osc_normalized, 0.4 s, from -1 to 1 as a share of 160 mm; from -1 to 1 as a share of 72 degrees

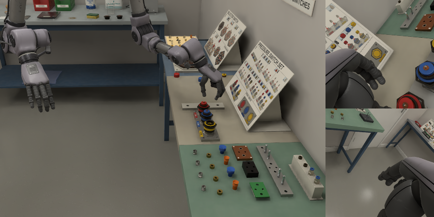R 350 -300 214, 0 0 -100, 100 0 0, 96, tips 15 -12 123, 26 105 124, 5 106 125, -16 106 122, -40 102 103. L 476 376 107, 0 0 -100, -84 -54 0, 41, tips 15 -19 125, 23 -75 126, 5 -74 125, -11 -40 66, -27 -38 59. Base. Camera 1471 -542 781, -73 48 -49, 55 84 1

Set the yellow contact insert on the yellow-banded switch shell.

[0.000, 0.000, 0.000, 0.000, 0.000, 0.000, -1.00, 0.000, 0.000, 0.000, 0.000, 0.000, 0.000, 0.000, 0.000, 0.000, 0.000, 0.000, 0.000, 0.000, 0.000, 0.000, -0.382, 0.466, -0.018, -0.002, -0.003, 0.107, 0.08, 0.000, 0.000, 0.000, 0.000, 0.000, 0.000, 0.000, 0.000, 0.000, 0.000, 0.000, 0.000, 0.000, 0.000, 0.000, 0.000, 0.000, 0.000]
